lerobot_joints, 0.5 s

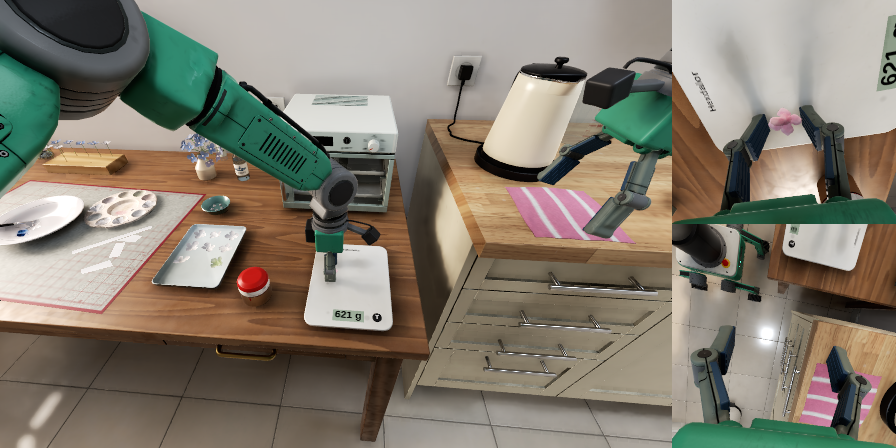R joints 127 55 72 112 -57 -82 -35, 431 -257 298, 0 26 -97, 100 0 0, 93. L joints 116 -5 34 84 -42 -44 -35, 529 51 31, 0 0 -100, -100 -3 0, 36. Torso joints 246. Base. Head 5 40. Camera 128 5 499, 76 7 -65, 9 -100 0
{"right_j1.pos": 127.2, "right_j2.pos": 54.7, "right_j3.pos": 72.4, "right_j4.pos": 112.4, "right_j5.pos": -57.3, "right_j6.pos": -82.2, "right_j7.pos": -34.8, "right_grip.pos": 80, "left_j1.pos": 116.2, "left_j2.pos": -4.7, "left_j3.pos": 33.6, "left_j4.pos": 83.6, "left_j5.pos": -41.8, "left_j6.pos": -44.3, "left_j7.pos": -35.2, "left_grip.pos": 31, "t1.pos": 245.8, "forward.pos": 0.0, "left.pos": 0.0, "turn_left.pos": 0.0, "pan.pos": 5.0, "tilt.pos": 40.0}

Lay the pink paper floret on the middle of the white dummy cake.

{"right_j1.pos": 127.2, "right_j2.pos": 54.7, "right_j3.pos": 72.3, "right_j4.pos": 112.6, "right_j5.pos": -57.4, "right_j6.pos": -82.1, "right_j7.pos": -34.7, "right_grip.pos": 80, "left_j1.pos": 125.3, "left_j2.pos": -1.0, "left_j3.pos": 38.7, "left_j4.pos": 86.0, "left_j5.pos": -39.1, "left_j6.pos": -52.9, "left_j7.pos": -36.5, "left_grip.pos": 28, "t1.pos": 247.1, "forward.pos": 0.0, "left.pos": -0.1, "turn_left.pos": 0.0, "pan.pos": 4.9, "tilt.pos": 40.0}
